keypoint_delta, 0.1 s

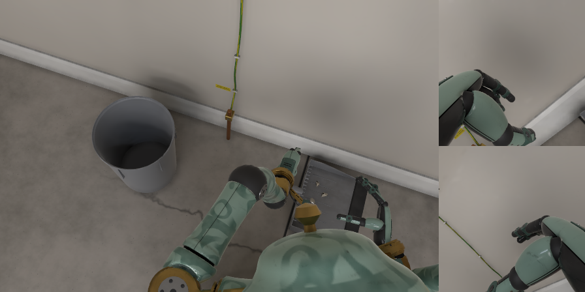R 289 847 264, -84 -5 55, 55 -5 84, 81, tips 13 -10 103, 18 89 104, 3 90 105. L 202 1030 424, 19 93 33, -29 37 -88, 30, tips 13 -10 104, 13 -69 105, 5 -37 62. Camera 1306, 0 91 42, 100 0 0

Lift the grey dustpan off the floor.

R500523500500500500500500500 L500523500501498504498501496t500500500i500500499m500500500
